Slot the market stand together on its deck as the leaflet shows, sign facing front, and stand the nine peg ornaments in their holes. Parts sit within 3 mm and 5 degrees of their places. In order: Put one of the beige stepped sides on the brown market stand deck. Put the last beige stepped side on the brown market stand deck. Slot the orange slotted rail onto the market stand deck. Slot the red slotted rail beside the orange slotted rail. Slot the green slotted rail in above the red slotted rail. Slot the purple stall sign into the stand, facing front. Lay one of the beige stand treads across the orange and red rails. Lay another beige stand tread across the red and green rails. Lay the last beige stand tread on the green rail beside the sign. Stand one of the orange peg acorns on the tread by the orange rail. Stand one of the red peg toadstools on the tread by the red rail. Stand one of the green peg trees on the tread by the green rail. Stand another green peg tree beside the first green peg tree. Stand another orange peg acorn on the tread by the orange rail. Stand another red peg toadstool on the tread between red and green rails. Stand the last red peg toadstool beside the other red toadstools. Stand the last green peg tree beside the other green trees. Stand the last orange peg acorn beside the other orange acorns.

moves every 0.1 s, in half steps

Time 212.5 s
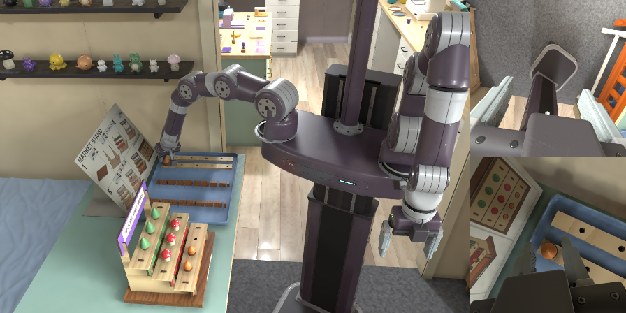C537 R414756596471583547585500552038e461648549 L596691407500600500400500507094e603570432

R500538500
R503524499
R503512499
hold
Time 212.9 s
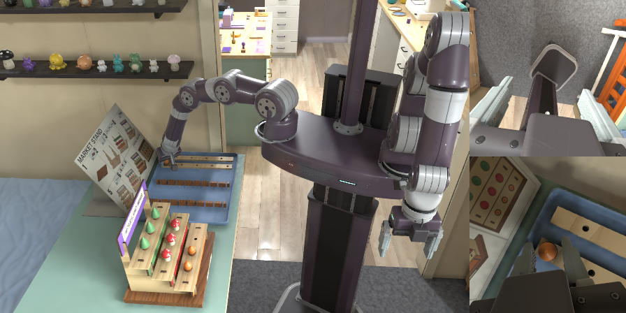C537 R414762596471583547585500552038e462654549 L596691407500600500400500507094e603570432

hold
hold
R501502498
R501502498500500500462
hold
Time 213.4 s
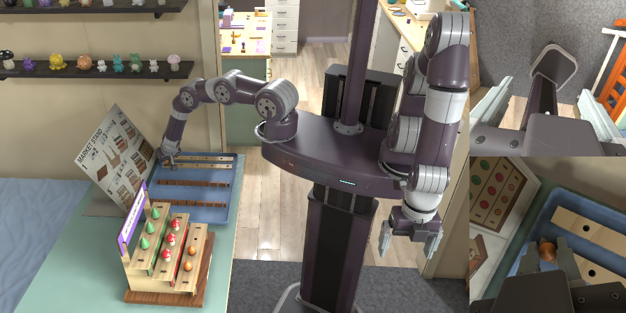C537 R414762596471583547585500552026e462655549 L596691407500600500400500507094e603570432

R503500499
hold
R503488497
R506464496
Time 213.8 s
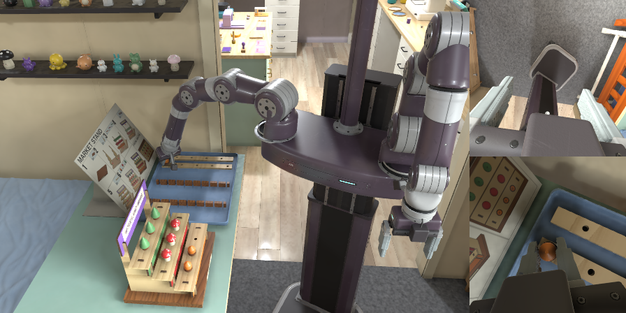C537 R414760596471583547585500552025e462654549 L596691407500600500400500507094e603570432

R517456474500494500500
R539464441500486500500
R553476419500480500500
R557486412500476500500
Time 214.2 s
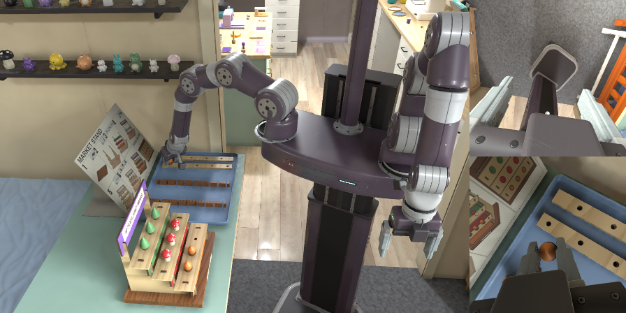C537 R421753586466583545580500560025e464641545 L596691407500600500400500507094e603570432

R559492406500476500500
R557492407498476499500
R556492409498476499500
R558492410500476500500
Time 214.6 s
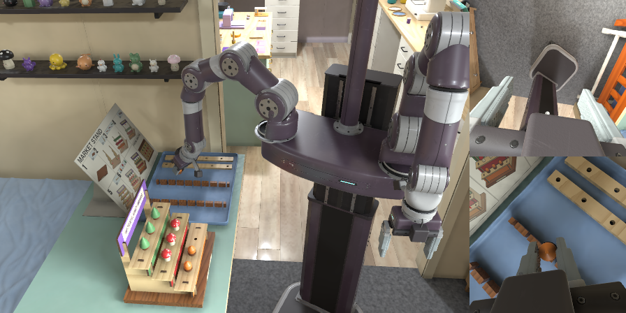C537 R433750566459583538568500573025e467634538 L596691407500600500400500507094e602570432

R558492410500476500500
R559492408499476502500
R559492408499476502500
R559492408500476500500
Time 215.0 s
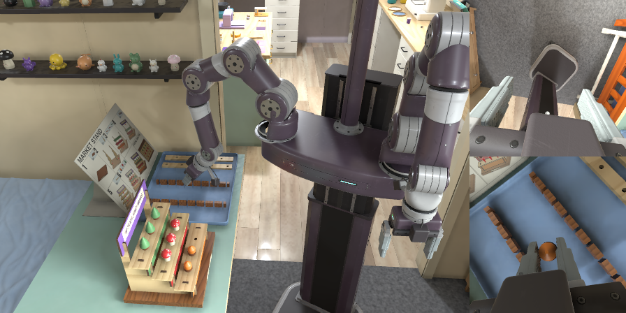C537 R448747544452583530552500585025e469631531 L596691406500600500400500507094e602570433

R559492406498476499500
R559492408498476499500
R557490405499474502500
R555490405499474502500
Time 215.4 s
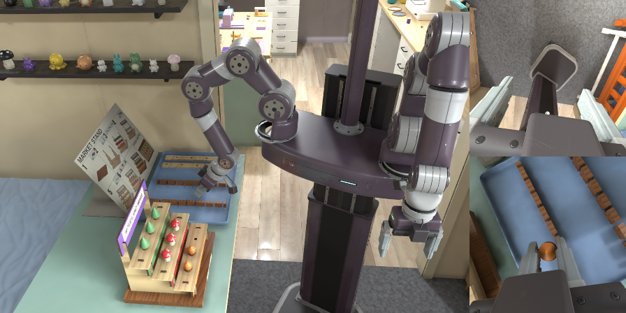C537 R458745526448583521538500593025e469631518 L596691406500600500400500507094e602570433

R548490402500474500500
R535490396500472500500
R519488393500470500500
R506488390498470499500
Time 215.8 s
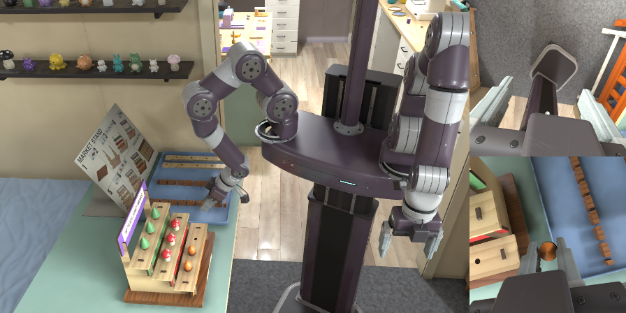C537 R466741502445583510516499599026e472630491 L596691406500600500400500507094e602570433

R490488391498470499500
R480488392500470500500
R473490400500472500500
R473498411498474499500
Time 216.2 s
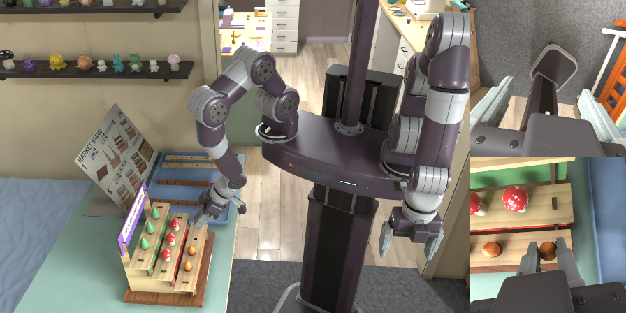C537 R461739479444583498495499600026e480625471 L596691406500600500400500507094e602570433

R480510434498480499500
R489522469
R498522493
hold
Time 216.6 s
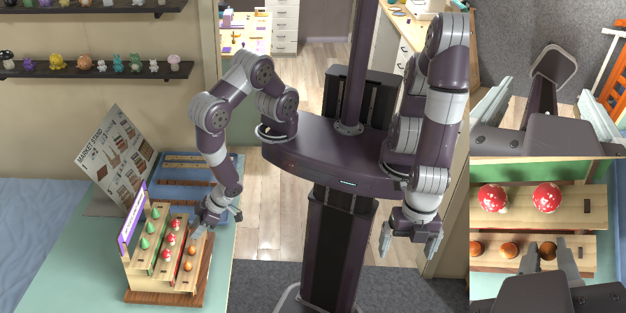C537 R459743473444583494489499599026e481627468 L596691406500600500400500507094e603570433

hold
hold
hold
R502510501
R502518501
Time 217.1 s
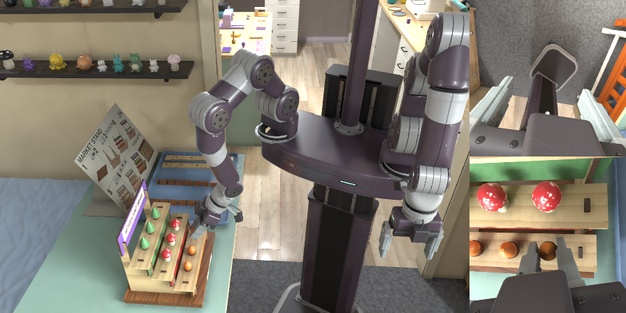C537 R459743473444583494489500599026e481628467 L596691406500600500400500507094e603570432

R502518501
R500512500
R501510503
R501512503
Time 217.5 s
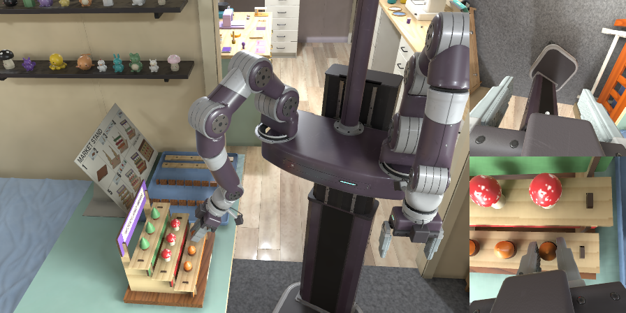C537 R459746473444583494489499599026e481631467 L596691406500600500400500507094e602570432

hold
hold
R500504500502500501512
hold
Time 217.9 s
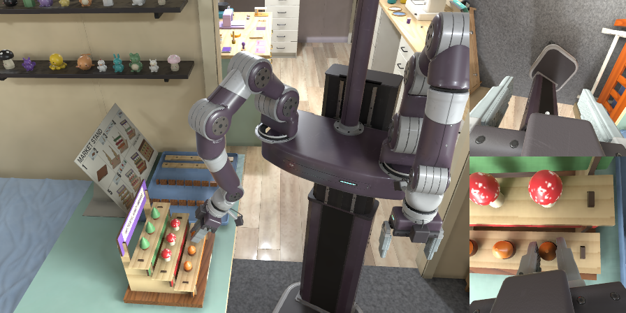C537 R459747473444583494489499599026e481632466 L596691406500600500400500507094e602570432

hold
R501500503
R501496503
R501480503
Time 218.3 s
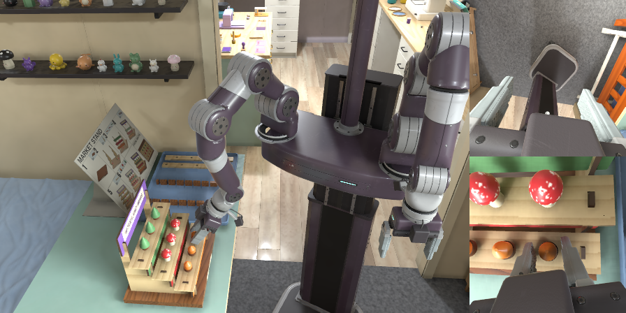C537 R459746473444583495489499599038e481631466 L596691406500600500400500507094e602570433

R501462503
R502442507
R505428516
R509436543
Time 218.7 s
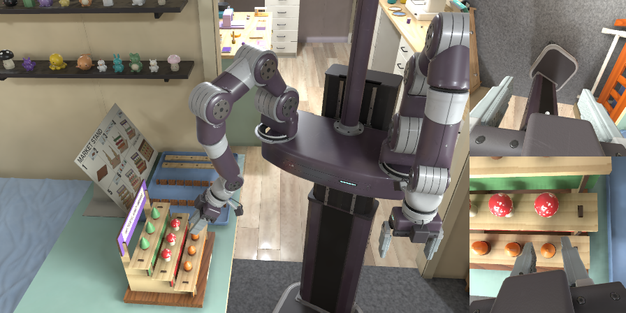C537 R460734474444583495489499599038e482619469 L596692406500600500400500507094e602570432

R512450572
R513462587
R512466589
R512470582
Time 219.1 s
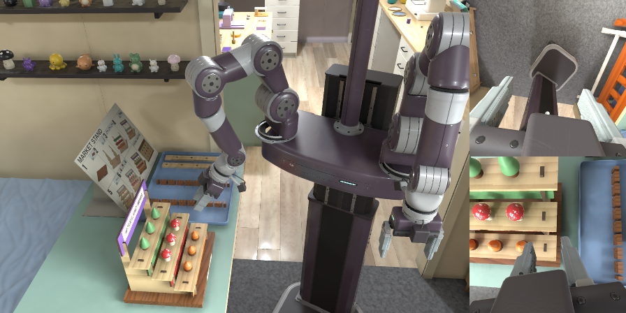C537 R462724491444583494488499599038e478610488 L596691406500600500400500507094e603570432

R512474572
R511482550
R507490530
R504496514
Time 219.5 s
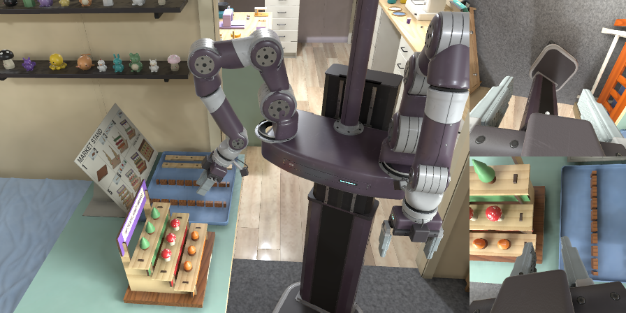C537 R464719502444583494488499599038e477606505 L596691407500600500400500507094e603570432

hold
hold
hold
R499502502
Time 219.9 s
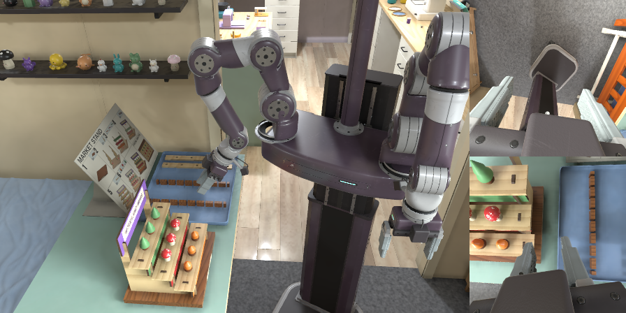C537 R464719503444583495489499599038e477606506 L596691406500600500400500507094e603570432

hold
hold
hold
hold
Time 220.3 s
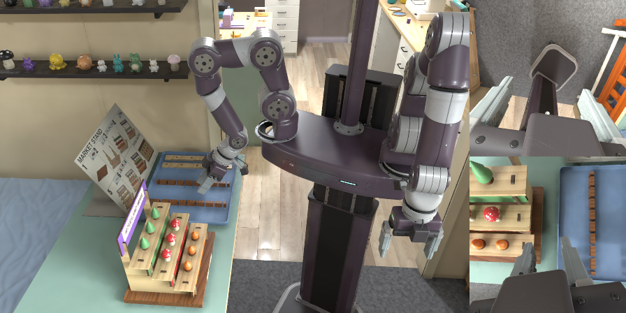C537 R464719503444583495489499599038e477606506 L596691406500600500400500507094e602570433

hold
hold
hold
hold
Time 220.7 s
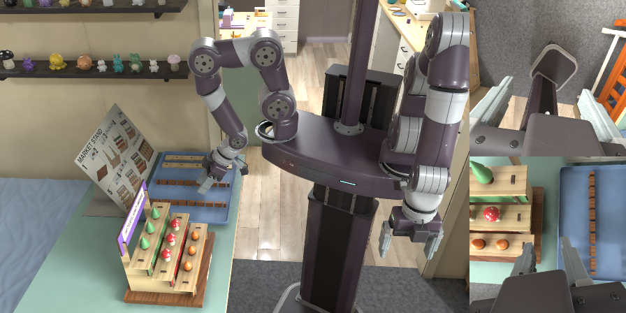C537 R464719503444583495489499599038e477606506 L596691406500600500400500507094e602570433

done
